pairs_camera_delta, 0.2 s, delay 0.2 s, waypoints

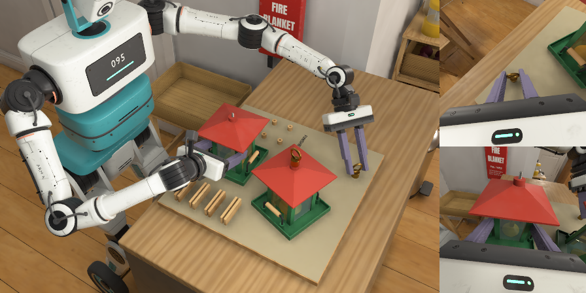R 23 4 1290, 50 -25 83, 84 36 -40, 89. L 383 60 1276, 21 97 10, -96 23 -17, 34. Base. Camera 1878, -5 -70 -71

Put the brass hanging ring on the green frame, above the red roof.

R: position x=+0 y=+0 z=-1 rotation rx=+0.3 ry=+0.3 rz=+0.7 grip=-10 | L: position x=-1 y=-11 z=-11 grip=-9 | base forward=-1 left=+0 turn_left=+0.0
